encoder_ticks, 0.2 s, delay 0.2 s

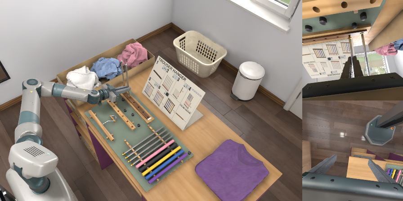R joints 30 109 -8 125 -63 99 -150, 331 -505 313, 0 0 -100, 0 100 0, 128. L joints 72 72 -92 110 1 -38 90, 740 451 136, 94 0 -34, 0 100 -1, 8. Torso joints 657. Base. Camera 143 -552 1442, 39 49 -78, 79 -62 0
2395,3289,1952,3465,1332,3173,343,128,2872,2863,1004,3299,2060,1614,3072,8,657,0,0,2048

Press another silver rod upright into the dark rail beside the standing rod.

2375,3288,1969,3462,1332,3173,346,128,2843,2848,1006,3274,2040,1626,3089,0,656,0,0,2048
